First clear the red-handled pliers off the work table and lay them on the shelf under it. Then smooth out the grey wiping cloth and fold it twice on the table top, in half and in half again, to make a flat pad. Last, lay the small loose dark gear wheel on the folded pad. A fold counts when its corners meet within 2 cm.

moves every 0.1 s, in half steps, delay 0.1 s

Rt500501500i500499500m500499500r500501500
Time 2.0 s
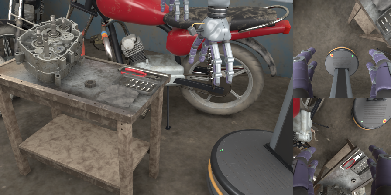C531 R529583582500600500533500406151t522413676i522587676m478587676r478413676e617483635 L551600468500600500467500594151t522588676i522412676m478412676r478588676e657533459

R497504492500504500500t500509500i500491500m500491500r500509500
R489510479500510500500t500512500i500488500m500488500r500512500
R479518464500518500500t500511500i500489500m500489500r500511500e460510491
R473526451500526500500t500508499i500490499m500490499r500510499e453522484
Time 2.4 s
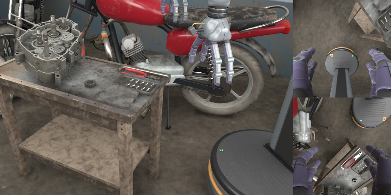C531 R527584579500600500528500404135t522423676i522577676m478577676r478423676e615484635 L551600468500600500467500594151t522588676i522412676m478412676r478588676e657533459

R468532444500532500500t500505500i500489500m500489500r500511500
R465534438500534500500t500505500i500489500m500489500r500511500
R465534436498534502500t500506500i500488500m500488500r500512500
R467534434498534502500t500508500i500489500m500489500r500511500
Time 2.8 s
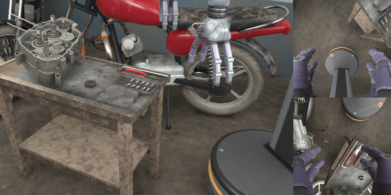C531 R520591566501600500504500400114t522430676i522564676m478564676r478436676e605494628 L551601468500600500467500594151t522588676i522412676m478412676r478588676e657533459

R467536434500534500500t500508500i500489500m500489500r500511500
R465536434500534500500t500509500i500488500m500488500r500512500
R465536434500534502500t500509500i500488500m500488500r500512500
R467534436500534502500t500509500i500488500m500488500r500512500
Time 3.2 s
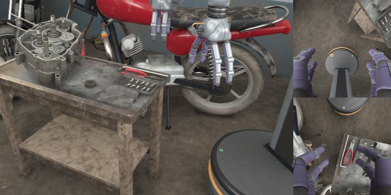C531 R512600552501600500477501403089t522441676i522550676m478550676r478450676e600509613 L551601468500600500467500594151t522588676i522412676m478412676r478588676e657533459

R470530443498530502500t500509500i500488500m500488500r500512500
R478522459498522502500t500509500i500488500m500488500r500512500
R488514473500514502500t500512500i500488500m500488500r500512500
R494504489t500512500i500487500m500488500r500512500
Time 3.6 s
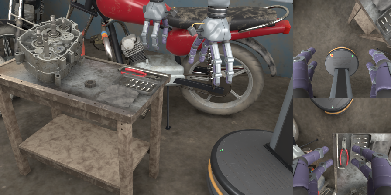C531 R506606541500600500458500409064t522453676i522536676m478536676r478464676e595518599 L551601468500600500467500594151t522588676i522412676m478412676r478588676e657533459

Rt500512500i500489500m500489500r500511500
Rt500512500i500494500m500494500r500506500
Rt500512500i500496500m500496500r500504500
Rt500502499i500496499m500496499r500504499
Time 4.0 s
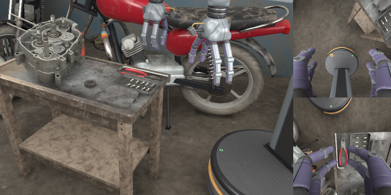C531 R506606540500600500457500410036t522469676i522524676m478525676r478475676e595518598 L551601468500600500467500594151t522588676i522412676m478412676r478588676e657533459

R500502500t500501500i500499500m500499500r500501500 L500502500
R500510500t500503499i500496499m500496499r500504499e504512497 L500510500e500510500
R500524500t500513497i500485495m500485495r500514495e504528497 L500524500e500524500
R502538500t500500501i500501500m500501500r500499500e502538500 L502538500e500538500
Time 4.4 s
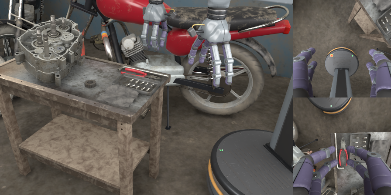C531 R506607540500600500457500410031t522472676i522522676m478522676r478478676e595519597 L551602468500600500467500594151t522588676i522412676m478412676r478588676e657533459

R500548500t500500501i500501500m500501500r500499500e500542498 L500548498e500542500
R500550500t500498502i500509503m500508503r500492503e500542498 L500550500e500542500
R500546500e500542498 L500546500e500540500
R500540500i500503501m500503501r500497501e500540500 L500540500e500540500
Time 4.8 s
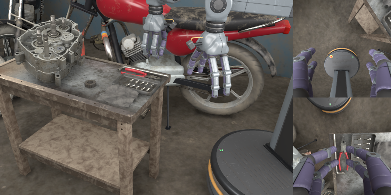C531 R506618540500600500457500410025t522476676i522521675m478521675r478479675e595528597 L551613468500600500467500594151t522588676i522412676m478412676r478588676e657542459

R500536500e500540500 L500536500e500540500
R500538500e500540500 L500536500e500540500
R500540500e500540500 L500538500e500540500
R500538500e500540502 L500538500e500540500
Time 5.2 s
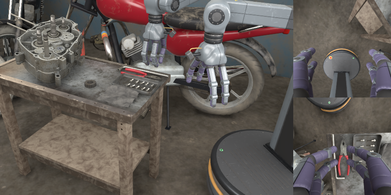C531 R506627540500600500457500410026t522477676i522522676m478523676r478477676e595537597 L551622468500600500467500594151t522588676i522412676m478412676r478588676e657551459

R500536500e500540502 L500538500e500540500
R500530500e501538504 L500530500e500540500
R500518500e501528504 L500516500e500530500
hold
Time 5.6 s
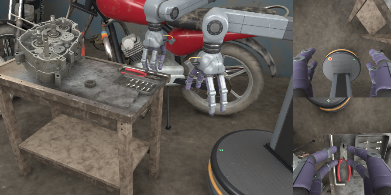C531 R506634540500600500457500410026t522477676i522522676m478523676r478477676e595546597 L551629468500600500467500594151t522588676i522412676m478412676r478588676e657560459

hold
R502500500 L502502500
hold
hold
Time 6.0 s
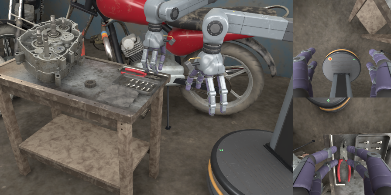C531 R506635540500600500457500410026t522477676i522522676m478523676r478477676e595547597 L551629468500600500467500594151t522588676i522412676m478412676r478588676e657561459

R500510498
R497518496500502500500
R497524496
R498526498
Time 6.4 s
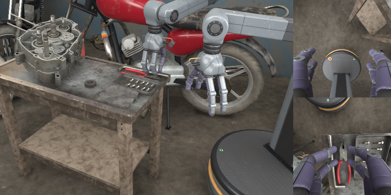C531 R506637540500600500456500410026t522477676i522522676m478523676r478477676e595548596 L551629468500600500467500594151t522588676i522412676m478412676r478588676e657561459

R498522498
R500518500
R502514502
R503512504
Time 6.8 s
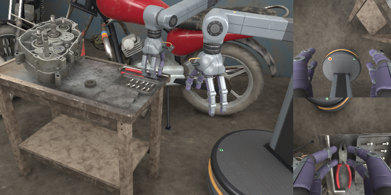C531 R506642539500600500456500410026t522477676i522522676m478523676r478477676e594549595 L551629468500600500467500594151t522588676i522412676m478412676r478588676e657561459

R503512504
R503512504
R500508502
Ri500501500
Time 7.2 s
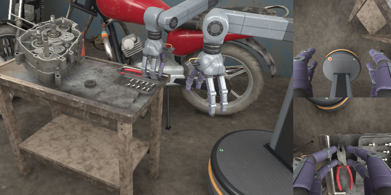C531 R506643540499600500456500410026t522477676i522522676m478523676r478478676e595549594 L551629468500600500467500594151t522588676i522412676m478412676r478588676e657561459

Rt500505500i500496500r500503501
Rt500506500
Rt500501499i500496500r500499500
Ri500495500
